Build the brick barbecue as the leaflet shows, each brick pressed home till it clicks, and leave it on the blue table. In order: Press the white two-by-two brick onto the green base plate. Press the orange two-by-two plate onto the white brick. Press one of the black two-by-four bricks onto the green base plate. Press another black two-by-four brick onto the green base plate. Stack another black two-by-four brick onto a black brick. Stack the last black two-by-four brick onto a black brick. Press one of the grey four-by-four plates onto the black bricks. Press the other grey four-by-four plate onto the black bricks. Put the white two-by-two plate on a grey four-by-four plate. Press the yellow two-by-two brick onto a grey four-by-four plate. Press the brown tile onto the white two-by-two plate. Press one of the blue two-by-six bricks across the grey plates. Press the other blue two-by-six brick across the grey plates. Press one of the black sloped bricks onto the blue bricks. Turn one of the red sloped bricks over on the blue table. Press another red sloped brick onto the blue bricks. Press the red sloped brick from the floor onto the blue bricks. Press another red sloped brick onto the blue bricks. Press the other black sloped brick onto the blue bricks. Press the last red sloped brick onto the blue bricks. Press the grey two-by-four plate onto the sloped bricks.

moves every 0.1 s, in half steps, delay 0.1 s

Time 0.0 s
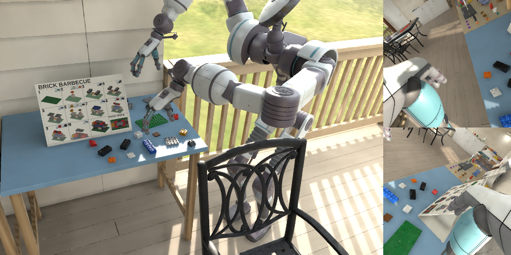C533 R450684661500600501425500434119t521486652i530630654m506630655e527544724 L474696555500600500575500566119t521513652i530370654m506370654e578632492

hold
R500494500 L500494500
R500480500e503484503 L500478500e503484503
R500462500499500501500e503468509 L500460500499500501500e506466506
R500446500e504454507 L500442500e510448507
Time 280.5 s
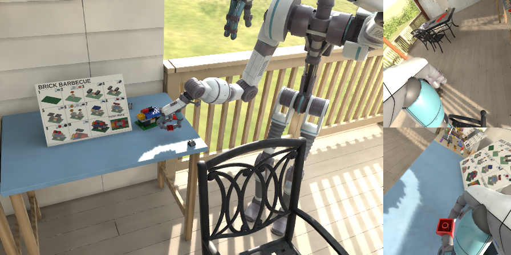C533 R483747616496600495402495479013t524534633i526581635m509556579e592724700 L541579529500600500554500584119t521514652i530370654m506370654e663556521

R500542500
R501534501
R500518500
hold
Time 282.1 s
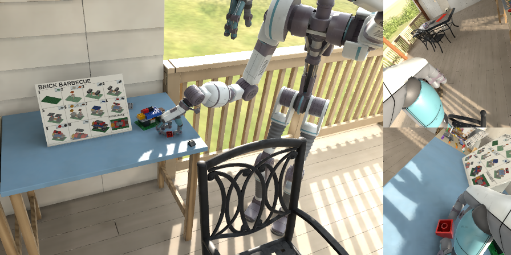C533 R483755616495600495402494479025t524526634i526588635m509555583e593724703 L541579529500600500554500584119t521514652i530370654m506370654e664556521

R500486500m500500507
R500464500m500501505
R500444500
R500438500
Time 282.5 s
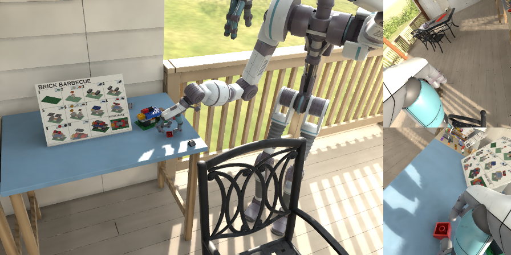C533 R483750616495600495402494479024t524527634i525589635m509554592e592724703 L541579529500600500554500584119t521514652i530370654m506370654e663556521

R500452500
R500476500
R500494500
hold
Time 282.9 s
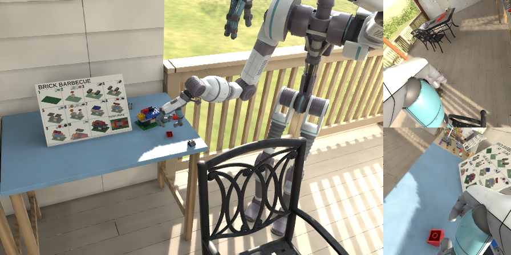C533 R484742616495600495402494479024t524527634i525589635m509555592e590723702 L541579529500600500554500584119t521514652i530370654m506370654e664556521

hold
R500498500483498494500t500497500i500503500
R499498499468496487500
R499500501456494484500
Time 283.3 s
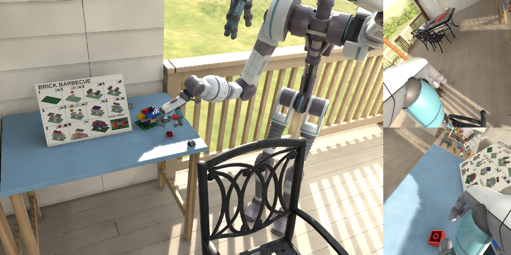C533 R484742616498599488402495479027t524525634i525591635m509555592e590723703 L541579529500600500554500584119t521514652i530370654m506370654e664556521

R499500501454492484500
R499502501454492484500
R497500500454494484500
R499504499458494485500
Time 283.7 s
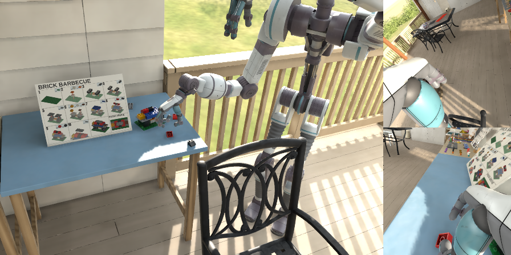C533 R484742614511591459403500475029t524524634i525592635m509555592e593723707 L541579529500600500554500584119t521514652i530370654m506370654e664556521

R500504500463496488500
R500502500477498494500
hold
hold
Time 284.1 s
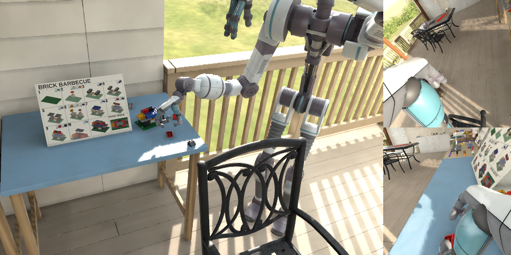C533 R484742613518580442404501472029t524524634i525592635m509555592e595722710 L541579529500600500554500584119t521514652i530370654m506370654e664556521

R501500499499500499500
hold
hold
R500514500
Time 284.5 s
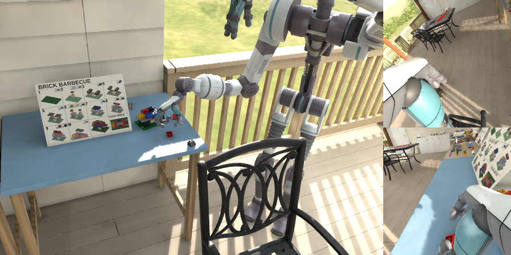C533 R484742613518579441404501472029t524524634i525592635m509555592e595722710 L541579529500600500554500584119t521514652i530370654m506370654e664556521

R500530500
R501540501
R501538501
R501536501
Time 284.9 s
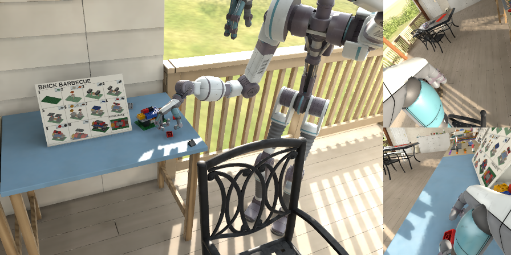C533 R484748613518579441404502472029t524524634i525592635m509555592e596722710 L541579529500600500554500584119t521514652i530370654m506370654e664556521

R501534501
R501530501501500501500e501496510
R500522500e495494518
R500512500e494494517
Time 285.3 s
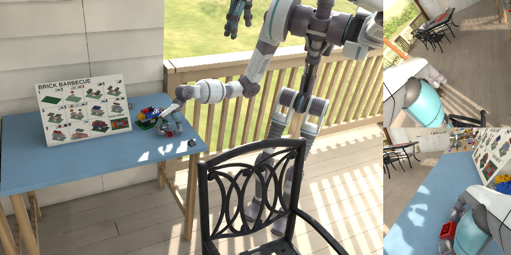C533 R485754614518579442404501472029t524524634i525592635m509555592e597722711 L541579529500600500554500584119t521514652i530370654m506370654e664556521

hold
hold
hold
Rt500501500i500498500
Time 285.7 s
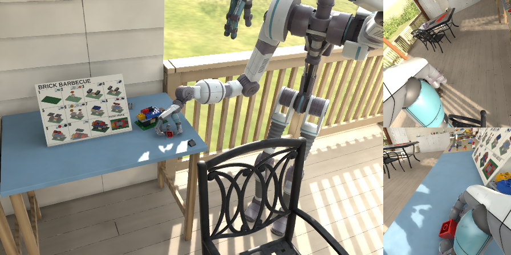C533 R485755613518579442404501472029t524524634i525592635m509555592e596722713 L541579529500600500554500584119t521514652i530370654m506370654e664556521

R500502500t500505500i500495500
Rt500508499i501492500
Rt500510500i501490501
Rt500510500i501494500
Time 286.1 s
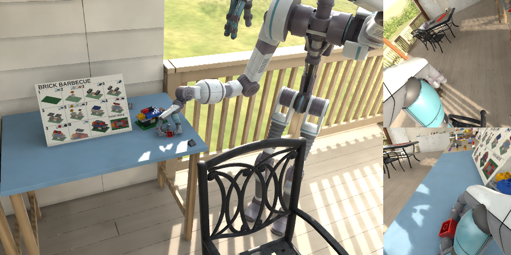C533 R485755613518579442404501472019t525530633i526585635m509555592e597722713 L541579529500600500554500584119t521514652i530370654m506370654e664556521

Ri500495500
Rt499495499i500498499
Rt500497498i501495497m500500497
Rt500500498i501494497m500499496
